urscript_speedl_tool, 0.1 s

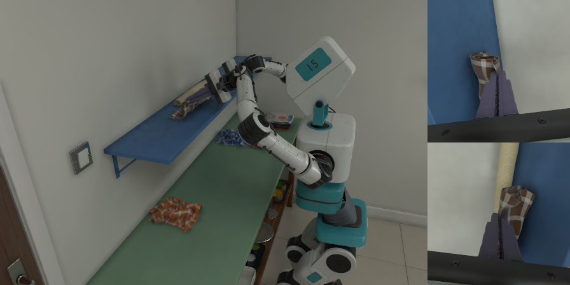R -44 477 1563, -84 44 32, 41 90 -17, 4. L -115 476 1379, -83 44 33, -41 -90 16, 2. Base. Camera 999, -2 44 90, 100 4 0

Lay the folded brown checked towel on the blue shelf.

speedl(in_tool([0.002, 0.093, -0.026, 0.01, -0.02, 0.02]), a=5) # right
rq_move(255) # right
speedl(in_tool([-0.002, -0.092, -0.028, -0.08, 0.00, 0.00]), a=5) # left
rq_move(255) # left
set_base([0.000, 0.000, 0.00])
